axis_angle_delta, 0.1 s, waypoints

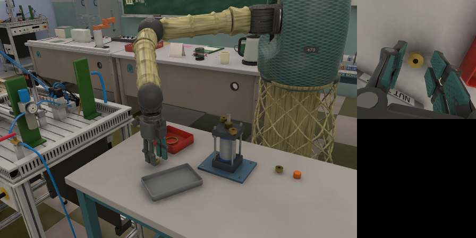R 725 -579 31, -1 0 -100, -85 53 1, 42. Base. Camera 1600 -281 607, -88 -21 -43, -21 98 -5

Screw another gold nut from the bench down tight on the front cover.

position: 0.0 0.0 -0.8; rotation: 0.03 -0.33 -0.94 0.4
base: 0.0 0.0 0.1
